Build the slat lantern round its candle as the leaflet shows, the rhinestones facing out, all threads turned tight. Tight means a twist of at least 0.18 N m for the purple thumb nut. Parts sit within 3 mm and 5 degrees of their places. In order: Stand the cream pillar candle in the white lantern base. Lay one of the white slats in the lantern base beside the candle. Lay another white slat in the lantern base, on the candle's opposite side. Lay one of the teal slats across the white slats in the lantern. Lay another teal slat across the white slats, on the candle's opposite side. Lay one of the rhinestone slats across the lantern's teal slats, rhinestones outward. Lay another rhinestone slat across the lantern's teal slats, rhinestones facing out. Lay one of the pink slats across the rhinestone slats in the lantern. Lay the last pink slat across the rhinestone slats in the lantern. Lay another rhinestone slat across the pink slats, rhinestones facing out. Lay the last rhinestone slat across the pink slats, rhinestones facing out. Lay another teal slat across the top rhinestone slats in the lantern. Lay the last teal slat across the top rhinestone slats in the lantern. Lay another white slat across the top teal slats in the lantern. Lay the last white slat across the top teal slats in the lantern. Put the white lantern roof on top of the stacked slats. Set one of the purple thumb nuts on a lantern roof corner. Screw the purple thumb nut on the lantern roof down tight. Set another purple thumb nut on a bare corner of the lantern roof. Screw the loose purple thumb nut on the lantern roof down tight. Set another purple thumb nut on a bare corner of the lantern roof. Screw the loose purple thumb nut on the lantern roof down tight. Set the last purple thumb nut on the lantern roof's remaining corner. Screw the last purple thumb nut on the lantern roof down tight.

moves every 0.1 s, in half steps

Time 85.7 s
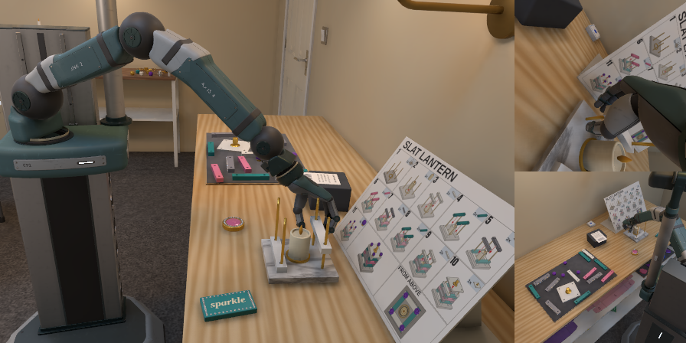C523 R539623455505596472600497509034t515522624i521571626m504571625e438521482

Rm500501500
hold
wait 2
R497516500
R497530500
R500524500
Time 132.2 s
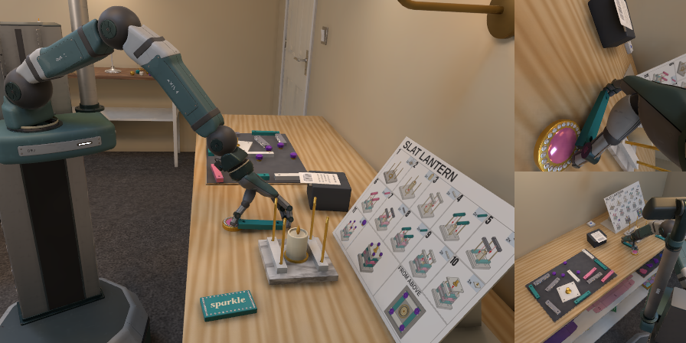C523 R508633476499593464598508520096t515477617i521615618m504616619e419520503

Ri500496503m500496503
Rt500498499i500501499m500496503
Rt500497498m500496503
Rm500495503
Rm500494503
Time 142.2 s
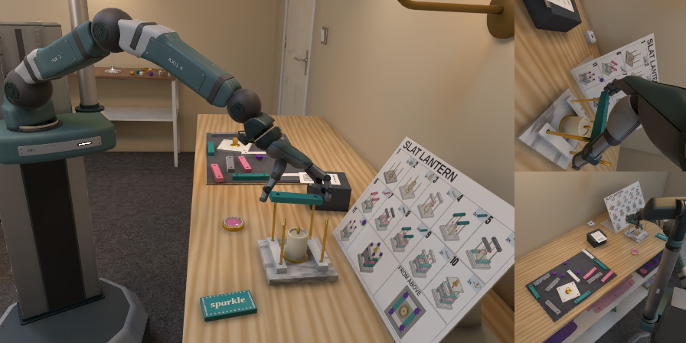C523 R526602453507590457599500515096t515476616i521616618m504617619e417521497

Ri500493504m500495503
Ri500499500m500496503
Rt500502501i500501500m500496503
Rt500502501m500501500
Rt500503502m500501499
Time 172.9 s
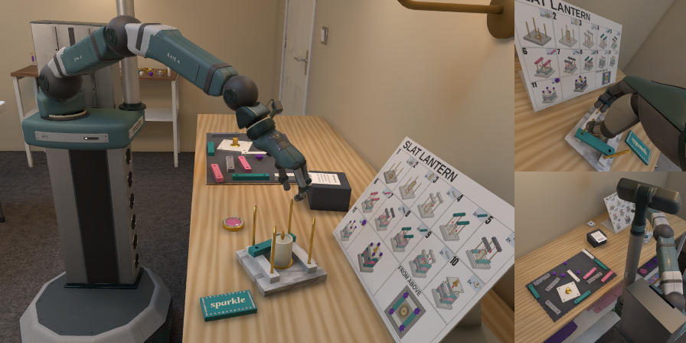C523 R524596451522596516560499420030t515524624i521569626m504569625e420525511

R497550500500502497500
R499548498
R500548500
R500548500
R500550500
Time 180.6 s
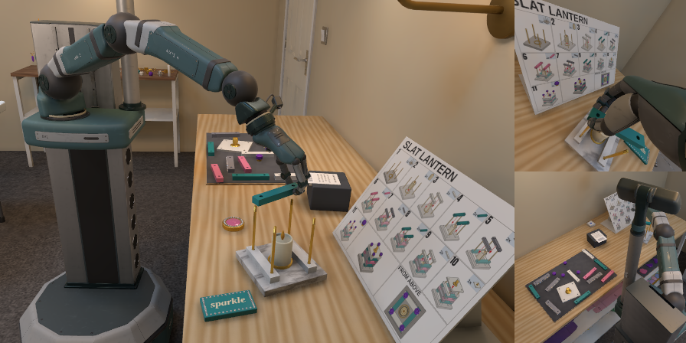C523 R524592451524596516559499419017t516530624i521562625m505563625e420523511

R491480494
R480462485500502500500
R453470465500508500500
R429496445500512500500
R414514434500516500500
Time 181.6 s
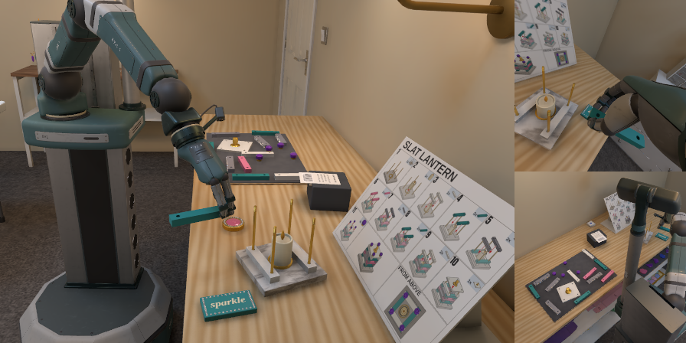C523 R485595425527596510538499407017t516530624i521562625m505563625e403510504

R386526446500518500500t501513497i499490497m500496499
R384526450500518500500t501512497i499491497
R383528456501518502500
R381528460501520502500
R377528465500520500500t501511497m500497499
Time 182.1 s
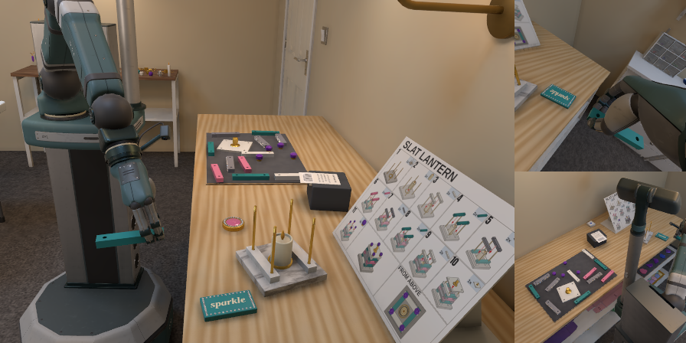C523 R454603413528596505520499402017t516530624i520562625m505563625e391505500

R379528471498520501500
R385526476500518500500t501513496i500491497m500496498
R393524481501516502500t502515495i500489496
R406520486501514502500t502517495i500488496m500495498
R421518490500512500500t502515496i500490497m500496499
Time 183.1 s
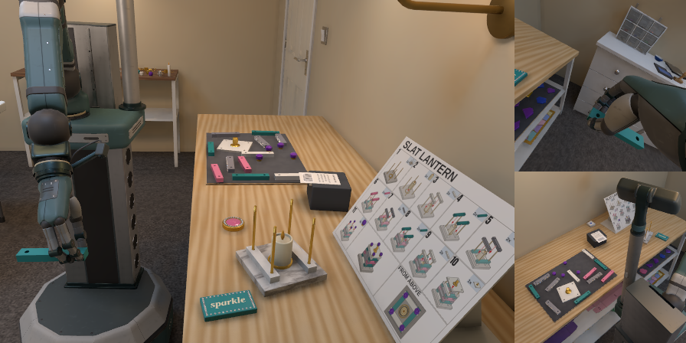C523 R422610407528596500502499400017t516530624i521562626m504563625e379502497

hold
B499500502
B497500511
B494500524
R501500502 B491500537
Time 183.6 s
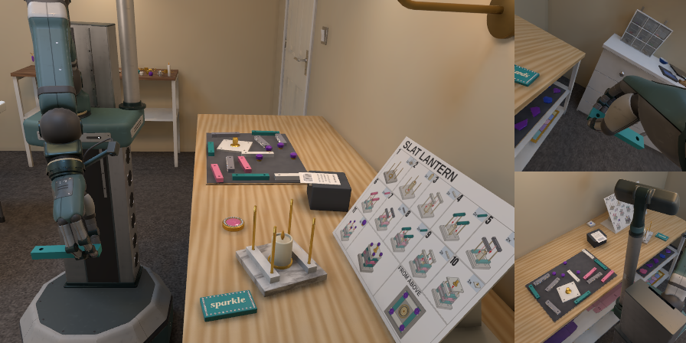C523 R429610412528596501507499400017t516530624i521562626m504563625e381502499

R501500502 B488499548
R501498502 B485499558
R501498502 B483499565
B482499570
R500500500 B481499575
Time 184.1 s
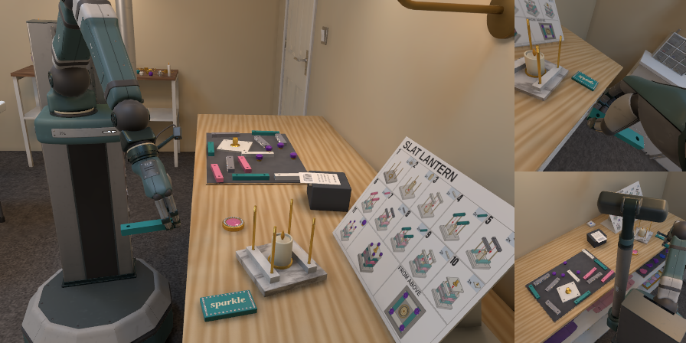C523 R460610439527596507528499404017t516530624i521562626m504563625e395502515

B480499577
B481499576
B482499574
B483499569
B484499561
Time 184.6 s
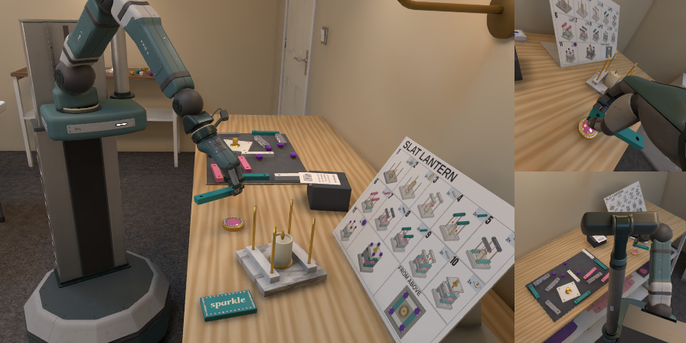C523 R492610487524596515555499417017t516530624i521562626m504563625e406502537

B486499552
R499500498 B489499542
B492499531
R499500498 B496500518
R499500498 B499500508
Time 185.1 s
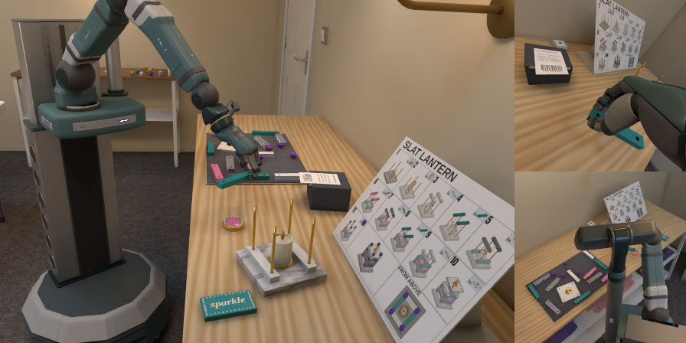C523 R500610508522596518565499424017t516530624i521562626m504563625e410502550

R500500497 B504500510
B511500523
R501500502 B518500540
R503502500 B523501554
R501500502 B527501564
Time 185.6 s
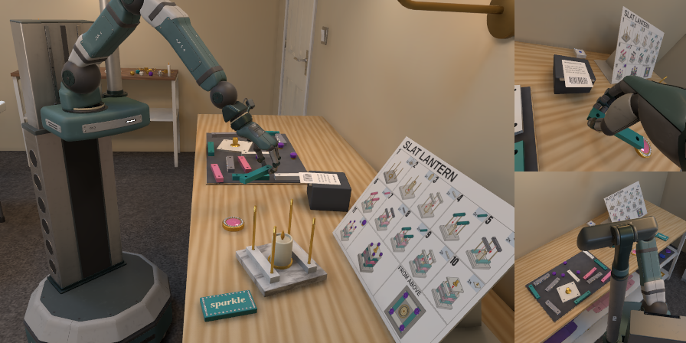C523 R515610523520596521574499433017t516530624i521562626m504563625e418502552

B530502569
B531502573
B532502574
B531502571
R500500500 B528502565
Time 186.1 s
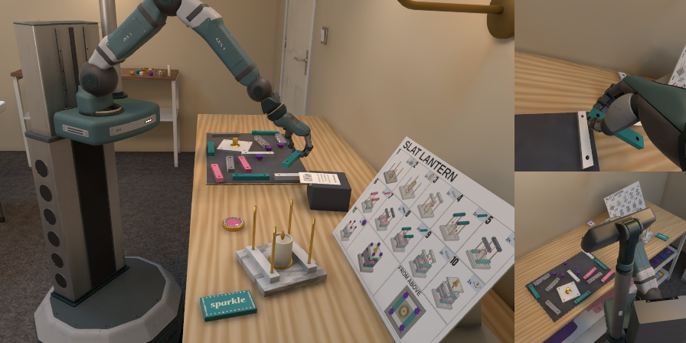C523 R540610558513596525589499455017t516530624i521562626m504563625e438502561

B523501554
B518501542
R499500498 B513501528
R499500498 B506500513
R499498496
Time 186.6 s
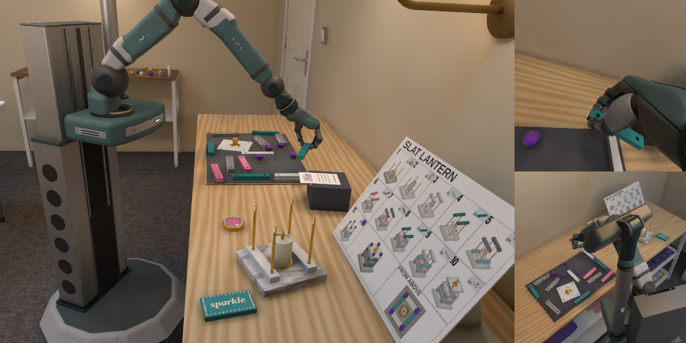C523 R547610575510596526594499466017t516530624i521562626m504563625e448502568

hold
hold
R501502502
hold
hold
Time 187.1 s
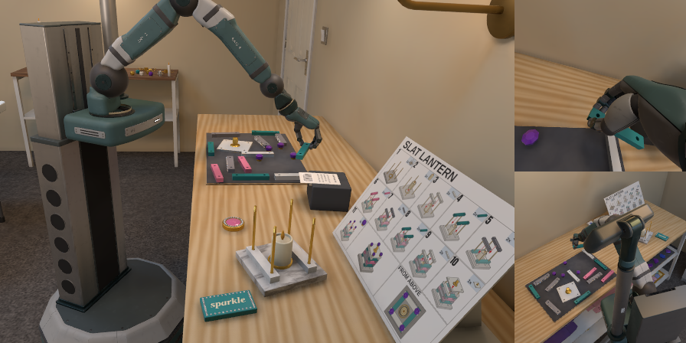C523 R547610575511596526594499465017t516530624i521562626m504563625e447502568

hold
R503476490500502500500
R507454475500504500500
R517454444500510500500
R526468413500516500500
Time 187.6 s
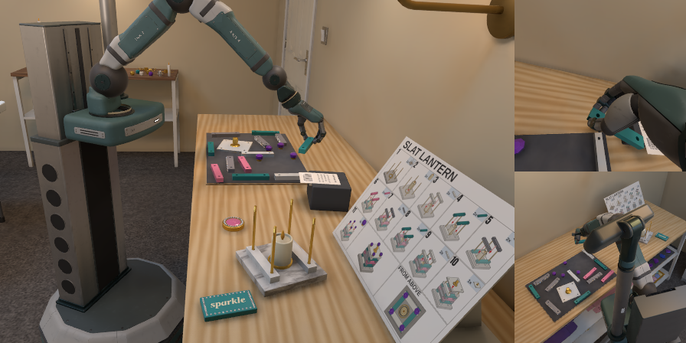C523 R550602566512596526592499460017t516530624i521562626m504563625e445500565

R529480389500518500500
R527486375500520500500
R522488369500522500500
R518488367500522500500i500491497
R510488365500520500500t501513496i500490496m500496498
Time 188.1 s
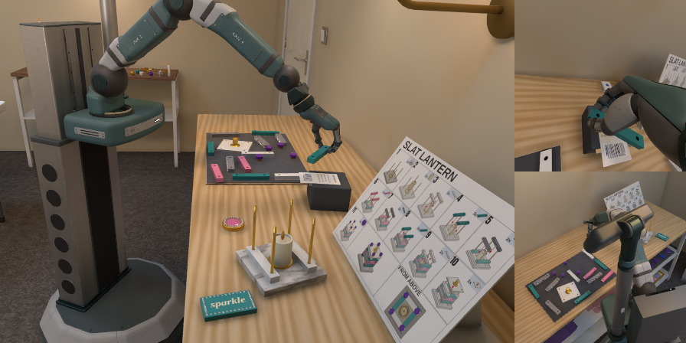C523 R556598533516596523582500443017t516530624i521562625m504563625e448504554

R504488364500520500500t501512497i500491497
R500488365500520500500
R494490367500520500500t501511497i500492498m500497499
R489488368499520498500t501513496i499491497
R484488367499520498500
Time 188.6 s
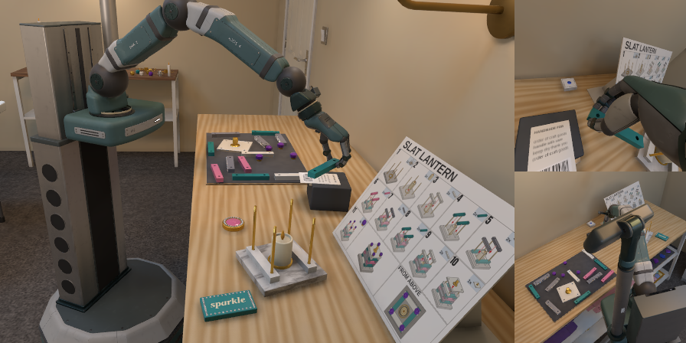C523 R556595498520596520570500429017t515530624i521562625m504563625e449510541

R476488367500520500500
R473488369500518500500t501511497i500492498
R467490371498518501500
R463490372500518500500
R458490373499520498500
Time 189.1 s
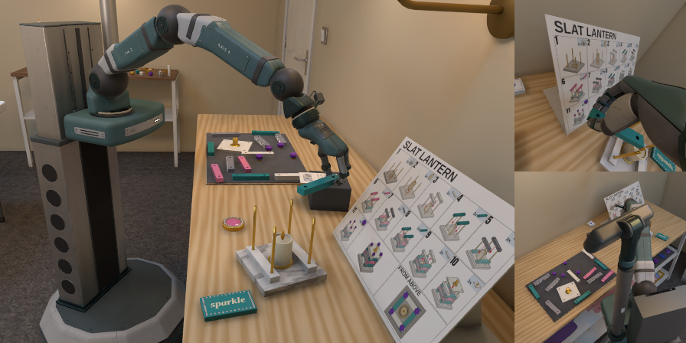C523 R548592463523596516556501417017t515530624i521562626m504563625e447518527

R455490375499518498500t502512497i499491497
R453490386500516500500
R454492398500516500500t501511497i500492497
R457494413500514500500i500492497
R463500428500510500500
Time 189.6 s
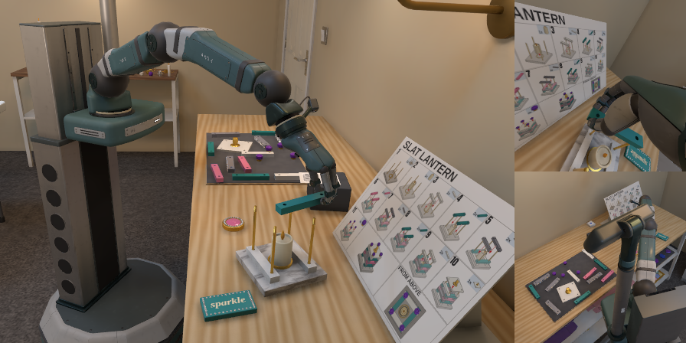C523 R537590436525596513544501410017t515530624i521562625m504563625e444528515

R474514450500508500500
R485526472
R492518489
R497504495497500500500
hold
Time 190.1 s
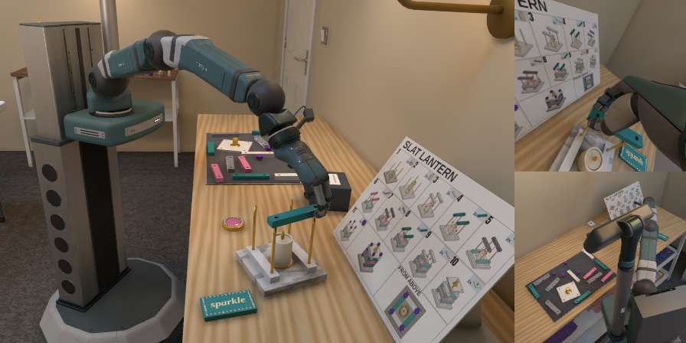C523 R534594430525596512541500409017t515530624i521562625m504563625e443532511

R500500500
hold
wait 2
R500500503
hold
hold
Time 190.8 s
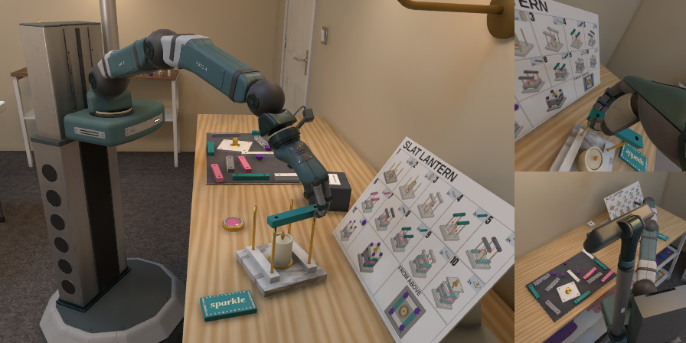C523 R534594431525596512541500409017t515530624i521562625m504563625e443532511

hold
R499498496504502502500
R501500494507504503500
R499504496
R499506498
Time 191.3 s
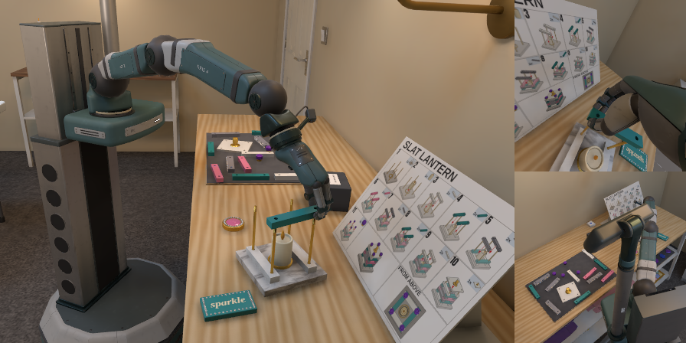C523 R534595430525596514540503408017t515530624i521562625m504563625e444535510

R500506500
R500508500
R500512500
R498512501
hold
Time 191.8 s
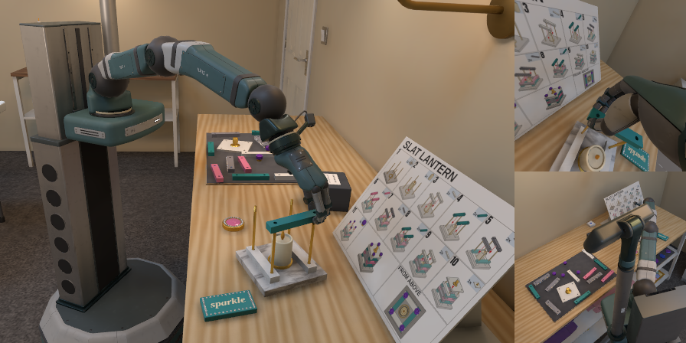C523 R534597430525596514540503408017t515530624i521562625m504563625e444535510

R500502500
Rt502512497
hold
R500498500
R500492500
R500486500
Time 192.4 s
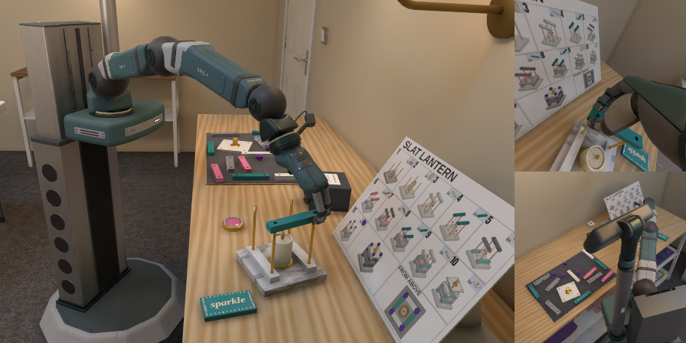C523 R534597430525596514540503408017t516530624i521562625m504563625e444535510

R500482500
R500482500
R500488500m500496498
Rt503514496i499491497
Rt503516495i499489497m500495498
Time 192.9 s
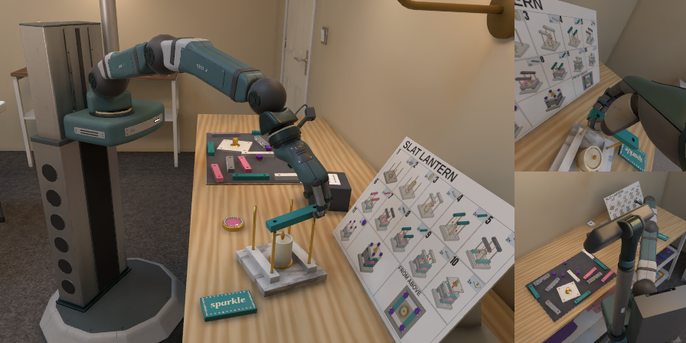C523 R533594430525596514539503408017t515530624i521562625m504563625e444535510

Rt503517495
Rt503516495i500490497
R501502502t503514496i500491497m500496498
R503506500t503512496
R503508500t503511497i500492498m500497499
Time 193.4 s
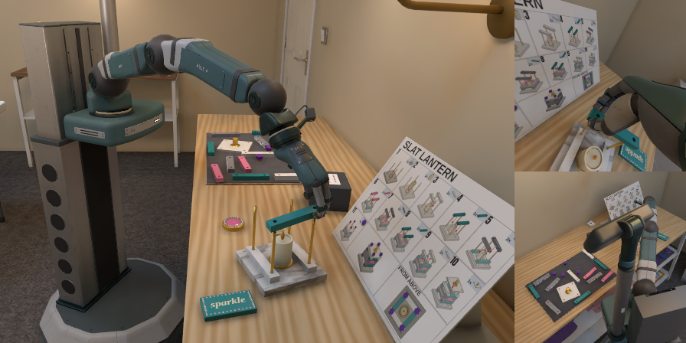C523 R534594430525596514540503408017t515530624i521562625m504563624e444535510

R500508500i500493498
R500508500t502511497
R500510500t502509498i499494498m500498499
R500510500t502507498i499495498
R500510500
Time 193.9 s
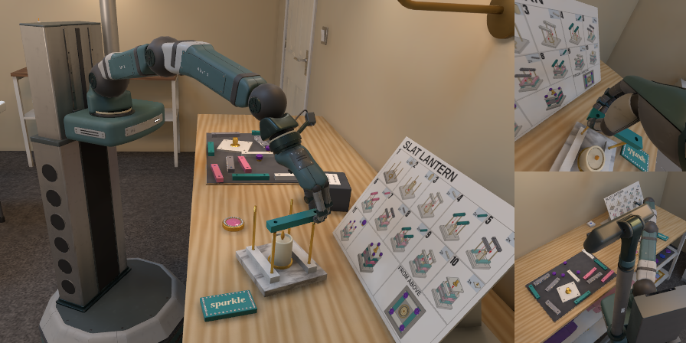C523 R534597430525596514540503408018t516530624i521562625m504563624e444536510

R500510500m500499500
R500512500t501507499i500495499
hold
R498502501
hold
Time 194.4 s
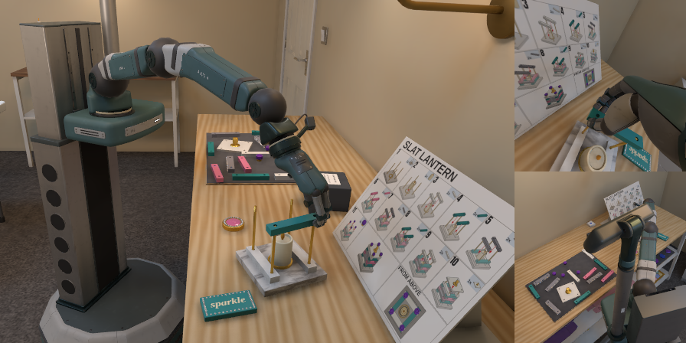C523 R534599430525596514540503408018t516530624i521562626m504564625e444536510

hold
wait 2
R500510500t501505498i500496498
R499522498t501504499i500496499
R499528498i500497499
R500524500
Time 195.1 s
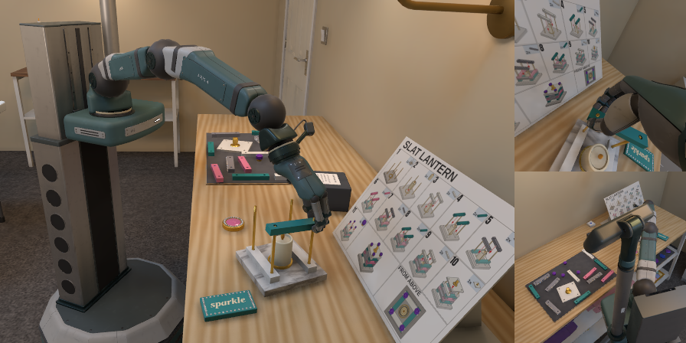C523 R534602430524596514540503408019t516529624i521562625m504563625e445538510

R500524500t500504499m500499500
R500526500
R500520500t499504499
Rt500503499m500501500
Rt499503500m501500500
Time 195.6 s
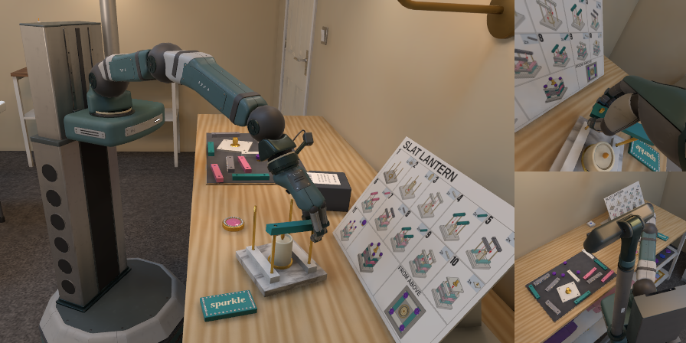C523 R534607430525596514540503408016t516531624i521560625m504563625e445539509

Rm500499500
Rm500499500
Rt500503499i500499500
R499498498i500498500m500499500
hold
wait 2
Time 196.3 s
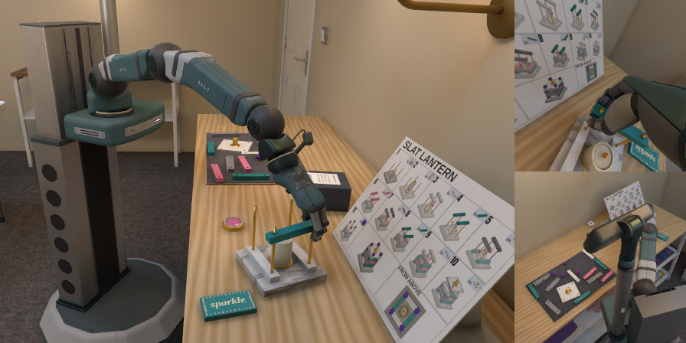C523 R533607430525596514540503408014t516531624i521559625m504561625e445539509

R502496499
R502494499t500504499
R500492500
R500490500500500500500t500505499
hold
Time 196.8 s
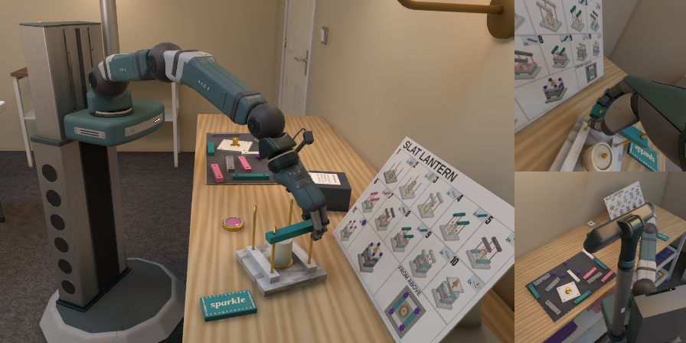C523 R534606430524596514540503408015t515530624i521559625m504561625e445539509

Ri500497499
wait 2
R498500501
R498504504
R498510504
R498514501
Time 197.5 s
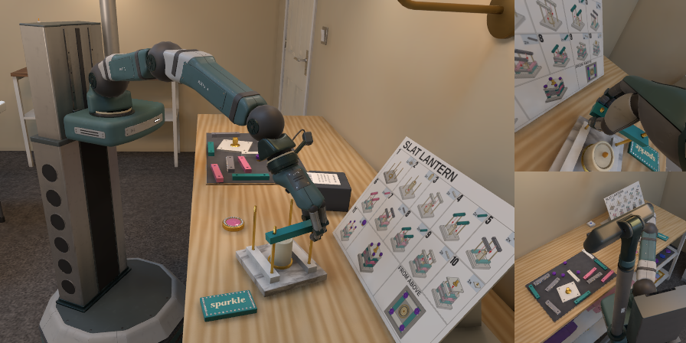C523 R533608430525596514540503408012t515533624i521559625m504561625e445539509

R500516500t501502500
R500516500t500501500i500499500
R501518502t500498501i500504501
R500518500
R500512500
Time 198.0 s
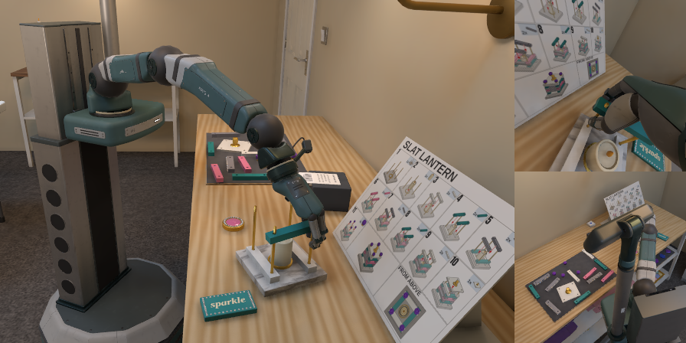C523 R533612430524596514540503408013t515532624i521560625m504561625e445541509

R498504501
hold
hold
Rt500494500i500506500m500506501
Rt500492500i500508500m500508501
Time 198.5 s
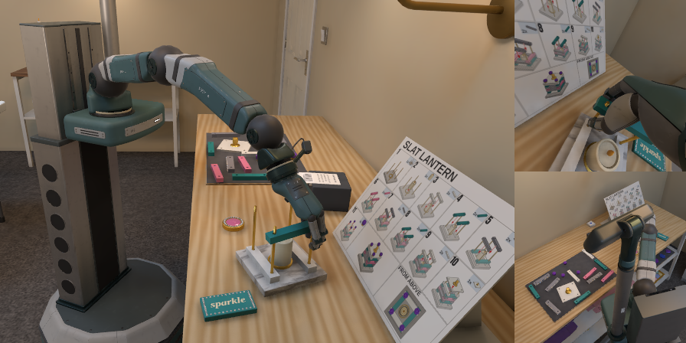C523 R533612430524596514540504408019t515530625i521564625m504564625e445541509

Rm500507500
hold
hold
hold
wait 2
R500484500498498501500
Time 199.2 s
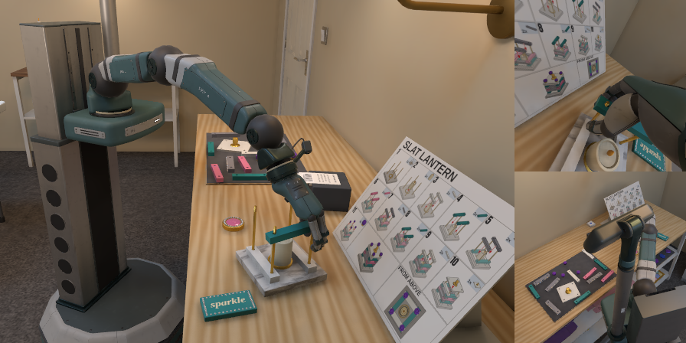C523 R533612430524596514540504408029t515524624i521569625m504569625e445541509

R497468500496496501500
R497460500494496499500
R497462500
R498470501497498500500
R498482501497498500500
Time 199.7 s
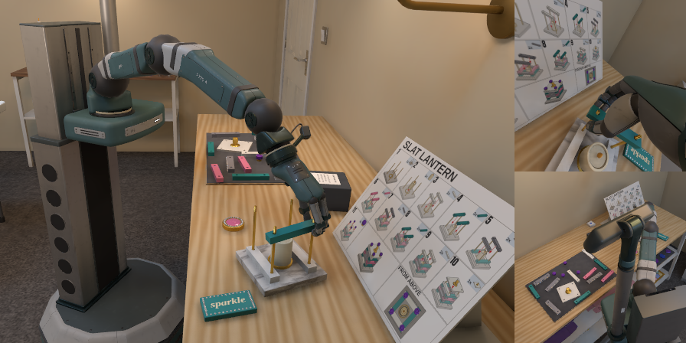C523 R533603430524596511542500409029t515524624i521569625m504569625e444535510

hold
hold
R500500500
hold
Rt500506500i500495500m500496500
hold
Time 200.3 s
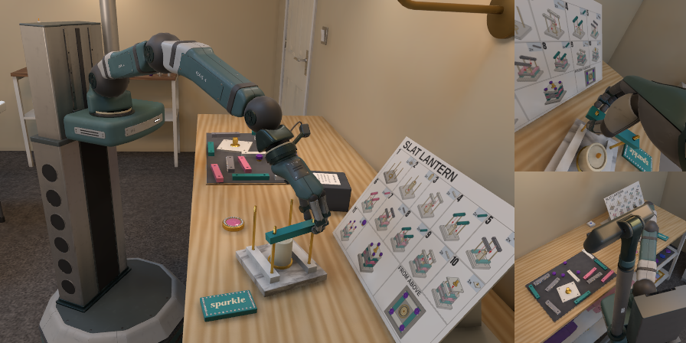C523 R533602430524596511543499409025t515527625i521567625m504567625e444534510

Rt500506500i500495500m500496500
Rt500505500i500495500m500495500
Rt500504500i500495500
Rt500504500i500495500m500495500
Rt500504500i500495500m500495500
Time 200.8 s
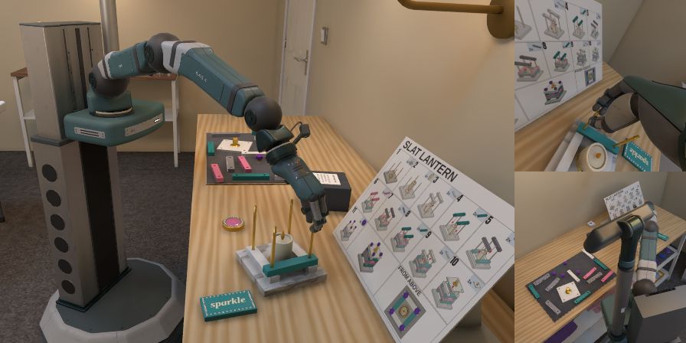C523 R533602430524596511543500409011t516534625i521559626m504561625e444534510

Rt500505500i500495500m500495500
Rt500505500i500494500m500495500
Rt500505500i500494500m500495500
Rt500505500i500495500m500495500
Rt500500499i500499499m500495500
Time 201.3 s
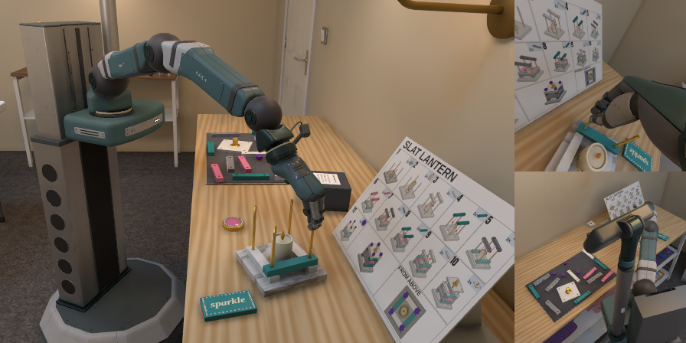C523 R533602430524596511543499410000t515539625i522553627m504553625e444534510

Rt500507497i499495497m500500499
Rt501513495i499491496m500499498
Rt502518494i499489495m500498498
Ri499491496
Ri499492496m500499499
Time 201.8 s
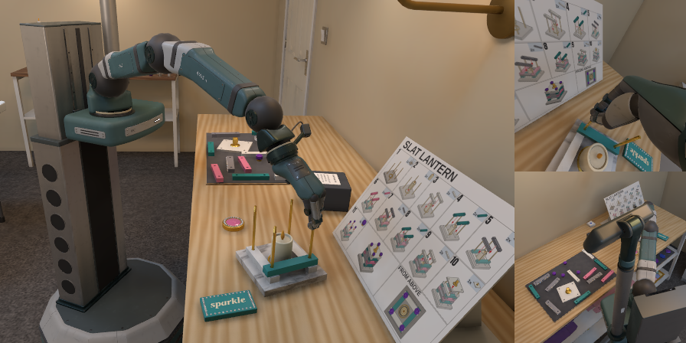C523 R533602430524596511543500410000t515541624i521549625m504551624e444534510

Ri499492496
Ri499492496
Rt501514494i499495497
Rt501507496i499499498m500502500
Rt500495499i500511501m500509501
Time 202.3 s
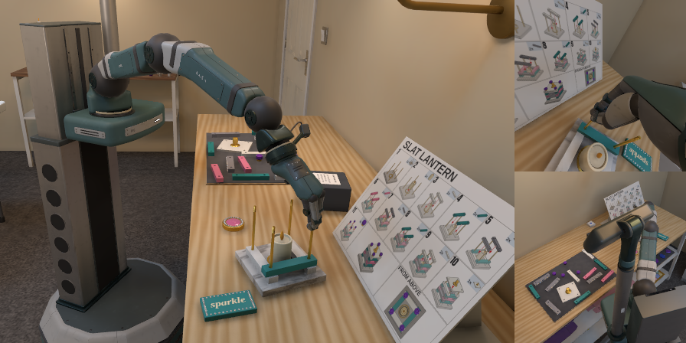C523 R532602430524596511543500410000t515542623i521549625m504553623e444534510

Rt500486501i500517501m500510501
Rt500484502i501518501m500513502
Rt500488501i500511500
Rt500495500i499504499
hold
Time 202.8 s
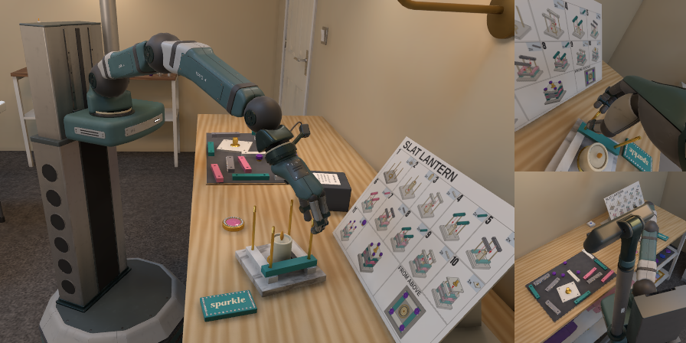C523 R532602430524596511542500409026t515526624i521567625m504568626e444534510

hold
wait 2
R500482500
R500468500
R500474500
hold
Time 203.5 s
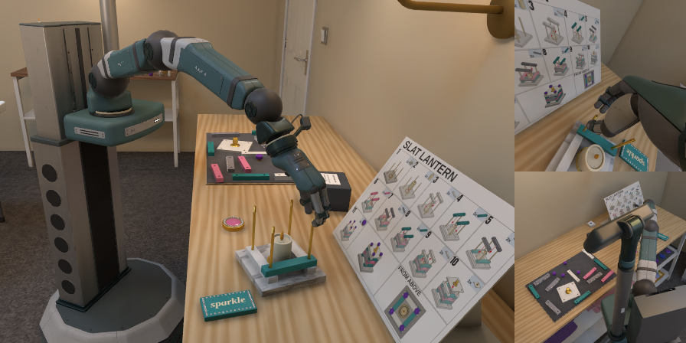C523 R533598430524596511543499409026t515526624i521567625m504568626e443532511

hold
hold
R497488524500496500500t500494500i500506500m500506500
R494480551500494500500t500482500i500518500m500517500
R490482583500492500500t500471500i500529500m500527500
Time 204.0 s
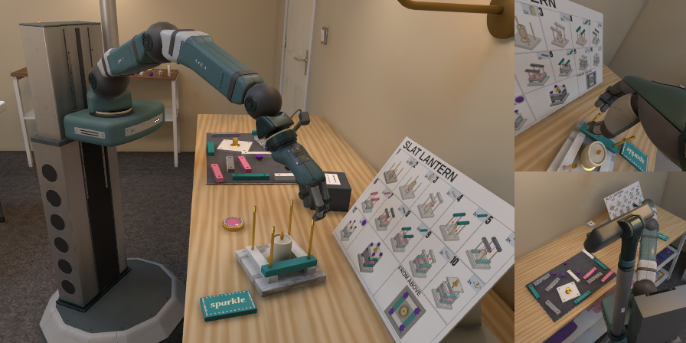C523 R532596435524596511544499410039t515520624i521574625m504574626e442525514

R488492607500490500500t500468499i500527500m500532499
R489498626500486500500t500468493i500531492m500532493
R489500636501484502500t500476490i500524490
R488500639501484502500t501485492m500515493
R489504636501484502500t499493495
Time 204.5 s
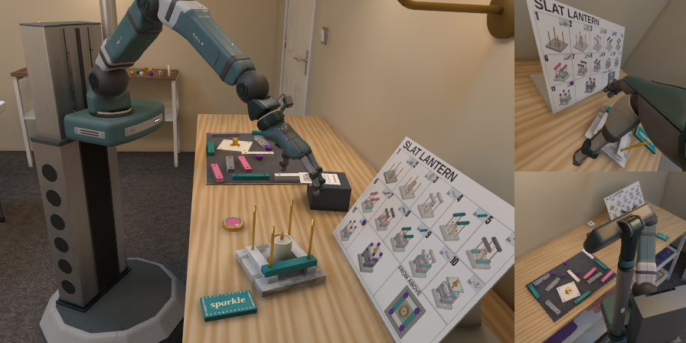C523 R529595468523596513555498417096t515477617i521617617m504616619e436503530

R491524625501484502500t500497498
R494546605501486502500
R498568566501492502500
R501574529501496502500
R503550508
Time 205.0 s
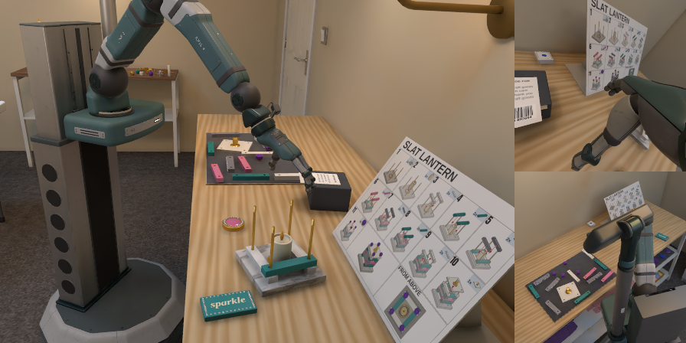C523 R527607490521596516563499423096t515474615i521619616m504619617e437501537

hold
hold
hold
hold
B498500496
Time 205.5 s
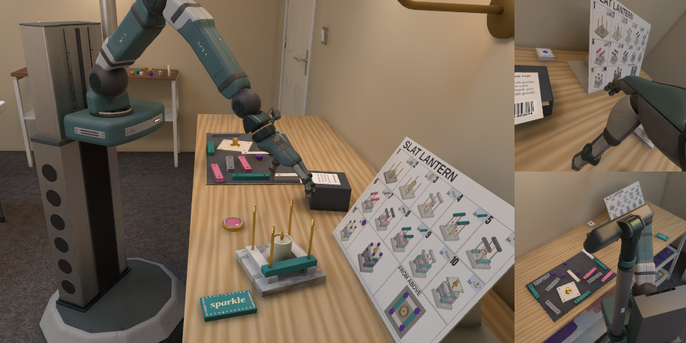C523 R527610490521596516563499423096t515474615i521619616m504619617e438502536

B496500488
B493500478
R499500498 B490500468
R499500498 B487500460
B484501452
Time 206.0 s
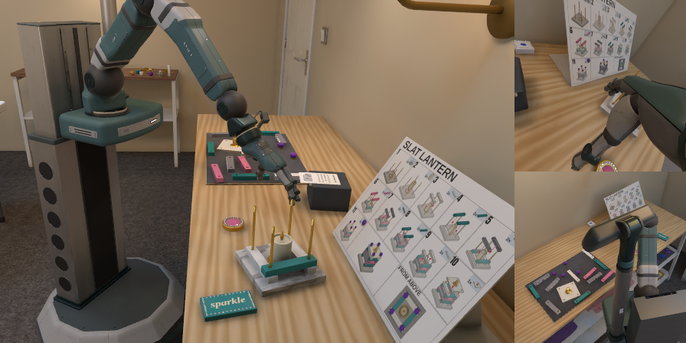C523 R515610478522597514556499417096t515474615i521619616m504619617e431502532

R499500498 B482501445
B480501439
B478501435
B476502429
R497500500 B474502423
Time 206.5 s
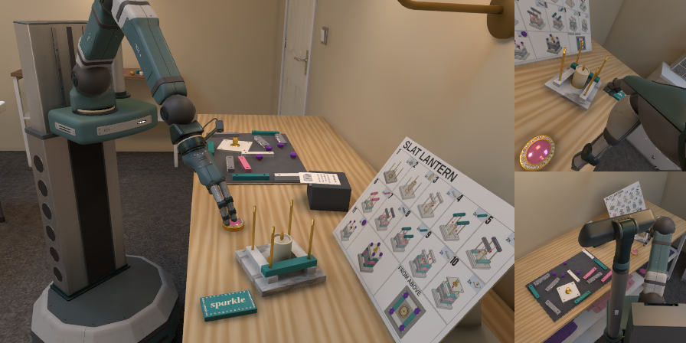C523 R479610453525597509536499407096t515474615i521619616m504619617e410502525

B473502421
B473502419
B473502417
B472502417
B472502418
